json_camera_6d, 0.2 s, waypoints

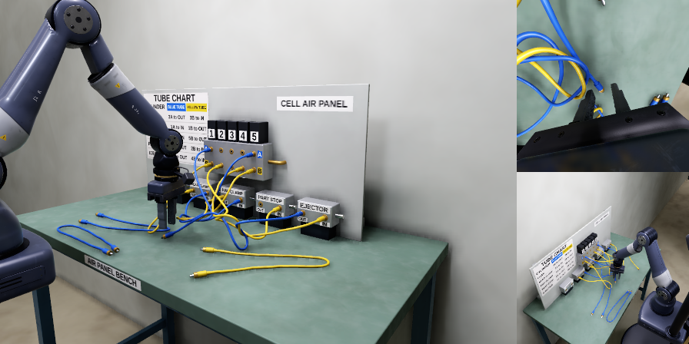R -250 138 1035, -4 98 20, -34 18 -92, 32. Base. Camera 390, -1 -98 -20
{"arm": {"position": [-0.250, 0.138, 1.035], "rotation": [0.941, 0.104, -0.323, -0.337, 0.180, -0.924], "gripper": 0.032}, "base": [0.000, 0.000, 0.000]}

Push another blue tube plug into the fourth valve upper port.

{"arm": {"position": [-0.248, 0.150, 1.040], "rotation": [0.936, 0.174, -0.307, -0.336, 0.180, -0.924], "gripper": 0.033}, "base": [0.000, 0.000, 0.000]}
